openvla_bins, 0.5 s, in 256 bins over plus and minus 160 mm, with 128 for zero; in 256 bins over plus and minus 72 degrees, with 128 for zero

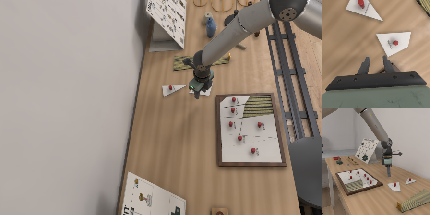R 174 -65 1264, 8 51 86, 67 -67 33, 38. Base. Camera 1062, -17 -58 -80

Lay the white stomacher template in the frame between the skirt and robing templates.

47 94 171 124 127 123 89 128 128 128
